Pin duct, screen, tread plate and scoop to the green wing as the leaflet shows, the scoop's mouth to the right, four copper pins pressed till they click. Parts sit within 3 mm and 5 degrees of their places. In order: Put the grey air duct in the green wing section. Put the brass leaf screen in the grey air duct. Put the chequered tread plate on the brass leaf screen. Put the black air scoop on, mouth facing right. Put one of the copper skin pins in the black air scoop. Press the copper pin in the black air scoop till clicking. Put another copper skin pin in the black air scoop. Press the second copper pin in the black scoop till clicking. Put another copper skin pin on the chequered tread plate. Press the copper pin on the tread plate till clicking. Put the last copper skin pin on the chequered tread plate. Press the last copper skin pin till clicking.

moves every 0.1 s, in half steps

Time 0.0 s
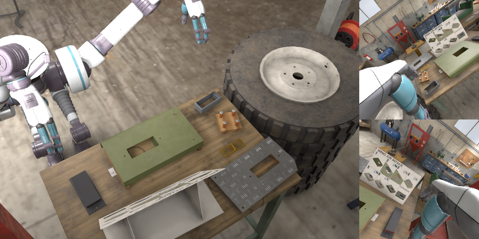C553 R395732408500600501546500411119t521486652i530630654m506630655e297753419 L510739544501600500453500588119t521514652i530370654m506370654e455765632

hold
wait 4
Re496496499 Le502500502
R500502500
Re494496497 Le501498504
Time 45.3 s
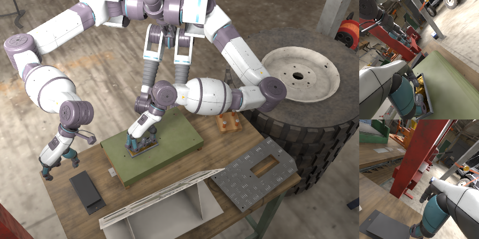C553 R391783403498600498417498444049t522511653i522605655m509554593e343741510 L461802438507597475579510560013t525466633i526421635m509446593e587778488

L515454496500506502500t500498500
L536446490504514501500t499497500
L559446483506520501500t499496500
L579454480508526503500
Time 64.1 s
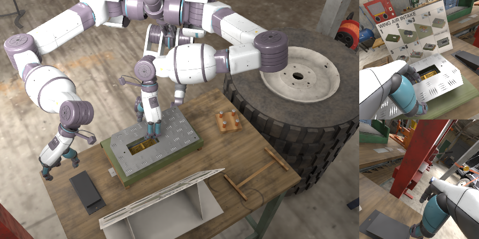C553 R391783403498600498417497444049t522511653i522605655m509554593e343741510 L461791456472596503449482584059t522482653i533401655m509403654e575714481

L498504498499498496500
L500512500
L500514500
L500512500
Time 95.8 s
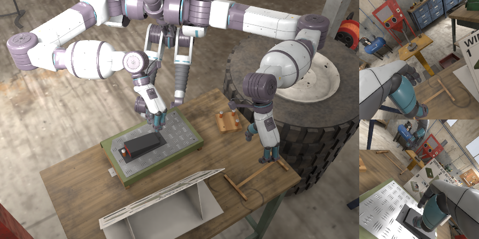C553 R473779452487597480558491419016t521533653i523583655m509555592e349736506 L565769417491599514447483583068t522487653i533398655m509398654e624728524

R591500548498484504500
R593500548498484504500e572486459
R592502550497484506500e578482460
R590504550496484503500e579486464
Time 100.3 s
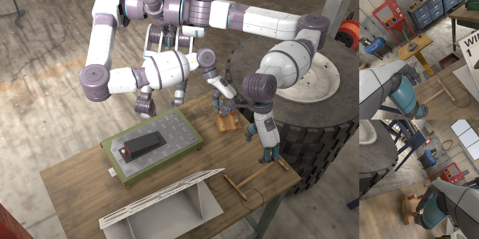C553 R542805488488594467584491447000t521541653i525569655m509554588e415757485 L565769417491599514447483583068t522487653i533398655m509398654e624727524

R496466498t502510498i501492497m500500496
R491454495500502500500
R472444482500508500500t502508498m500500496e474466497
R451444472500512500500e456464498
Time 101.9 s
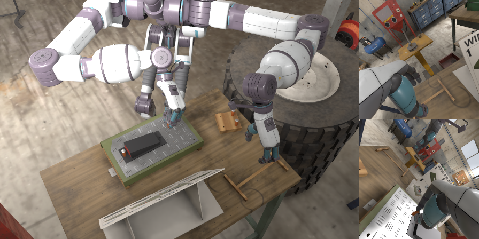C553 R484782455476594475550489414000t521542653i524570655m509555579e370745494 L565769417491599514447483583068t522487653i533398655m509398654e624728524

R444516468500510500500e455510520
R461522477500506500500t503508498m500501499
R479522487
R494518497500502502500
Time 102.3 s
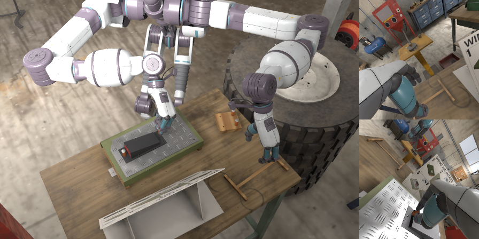C553 R477787451475594476546490412001t522541653i524570655m509556579e363748498 L565769417491599514447483583068t522487653i533398655m509398654e624728524

R502510500
R502504500
hold
hold
R500502498503500506500
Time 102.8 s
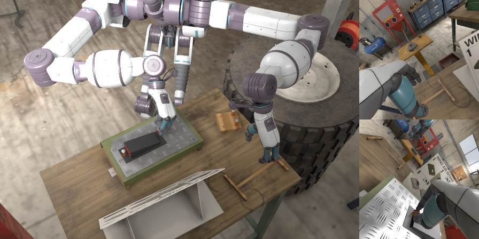C553 R477787451474594476546490412001t522541653i524570655m509556579e363748497 L565769417491599514447483583068t522487653i533398655m509398654e624728524

R501504496507500511500
R502508496505500509500
R502510498
R500510500
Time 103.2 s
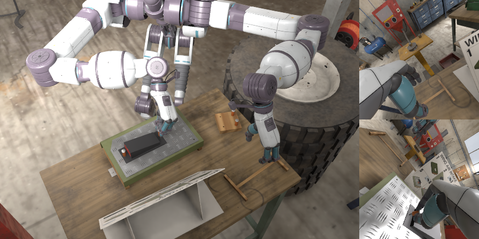C553 R477789450469593479546495412001t522541653i524570655m509556579e366748496 L565769417491599514447483583068t522487653i533398655m509398654e624728524

R498510500
R500510500
R500508500
R500508500
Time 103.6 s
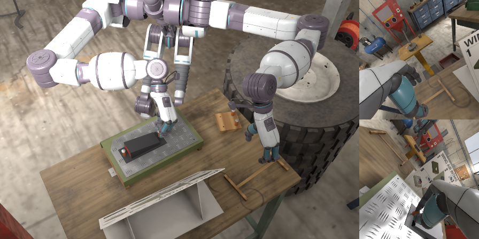C553 R477791450469593479546495412001t522541653i524570655m509556579e366749496 L565769417491599514447483583068t522487653i533398655m509398654e624728524

hold
R500506500
hold
hold
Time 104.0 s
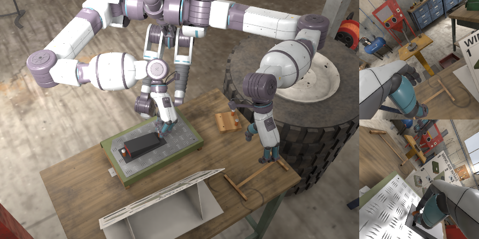C553 R477791450469593479546495412001t522541653i524570655m509556579e366749496 L565769417491599514447483583068t522487653i533398655m509398654e624728524

hold
Rt501504499i501495498
Rt499500500i500499500
Rt500499500i500501500
hold
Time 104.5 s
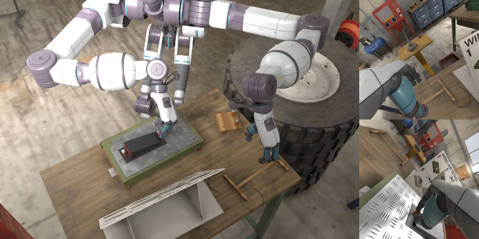C553 R477792450469593479546495412003t521540653i524571656m509556579e366749496 L565769417491599514447483583068t522487653i533398655m509398654e624728524

Rt501499500i500501500
Ri500501500
Rt500495500i499506500m500500501
Rt500492500i499511499m500501504
Rt500491500i499511499m500498508
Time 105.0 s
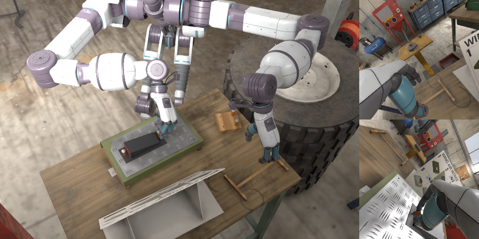C553 R477792450469593479546495412011t522536653i524576655m509556580e366749496 L565769417491599514447483583068t522487653i533398655m509398654e624728524

Rt500495500m500498510
Rt500499500m500499506
Rt500502500m500501504
Rm500500503
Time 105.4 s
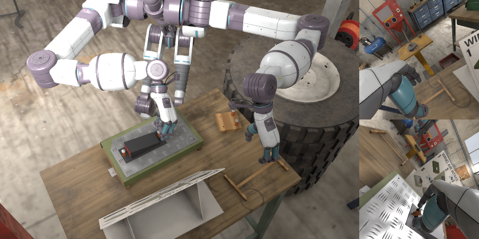C553 R477792450469593479546495412017t522532653i523584655m509555590e366749496 L565769417491599514447483583068t522487653i533398655m509398654e624728524

R500498500m500500503
R500492502
R498482504m500500502
R497474506e496478501
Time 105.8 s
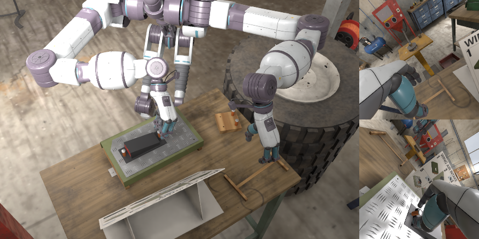C553 R477789451469593479546495412016t522533653i523584654m509554593e366748496 L565769417491599514447483583068t522487653i533398655m509398654e624728524

R497468506
R495470509
R492478515
R489488519
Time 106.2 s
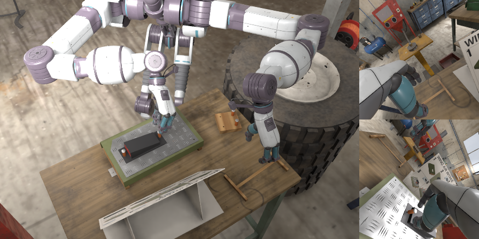C553 R475784453469593479546495412016t522533653i523584654m509554593e365744497 L565769417491599514447483583068t522487653i533398655m509398654e624727524

R489498521
R492506515
R495512507
R498516504502500500500
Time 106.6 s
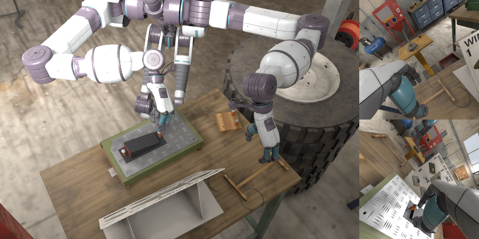C553 R474785456469593479546495412016t522533653i523584654m509554593e363745498 L565769417491599514447483583068t522487653i533398655m509398654e624727524

R500518502
R500522502
R498526502
R498528500i500499501
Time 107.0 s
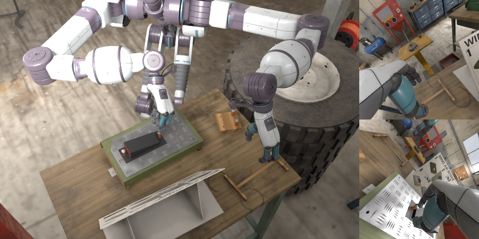C553 R474787457470593478546494412017t522533653i523585654m509554593e363747498 L565769417491599514447483583068t522487653i533398655m509398654e624727524

R496526498i500498501e496506501
R496524499
Ri500497500
hold
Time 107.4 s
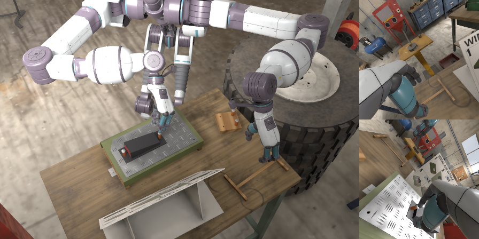C553 R474788457470593477546492412017t522533653i522585655m509554593e362747498 L565769418491599514447483583068t522487653i533398655m509398654e624727524

hold
R497516496
R497508496i501496500
R497502494
R497494496i501497499
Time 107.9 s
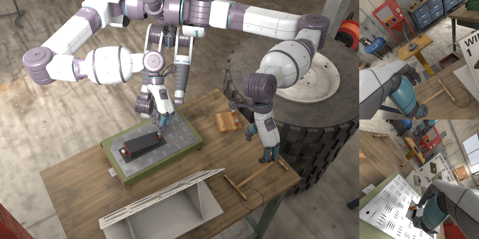C553 R474787456470593478547494412016t522533653i523583655m509554593e362747498 L565769417491599514447483583068t522487653i533398655m509398654e624727524

R498486498
R506480499i500500499
R528478506500494500500i499502500
R549480512500488500500e532482484
